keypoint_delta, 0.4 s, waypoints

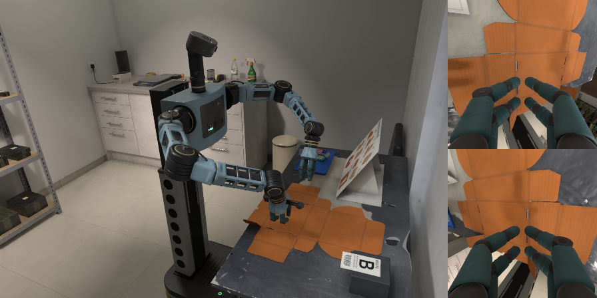R 169 738 1003, 21 88 42, -43 47 -77, 6, tips 19 -11 131, 19 11 131, -19 11 131, -19 -11 132. L 319 737 1276, -23 88 -41, -42 -47 -78, 6, tips 19 11 131, 19 -11 131, -19 -10 131, -19 11 131. Base. Camera 856, -3 41 91, 100 7 0

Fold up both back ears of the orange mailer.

R541520421506495505510493512t500500500i500500500m500500500r500500500 L589520507497496494493494487t500499500i500501500m500500500r500500500 B500500500
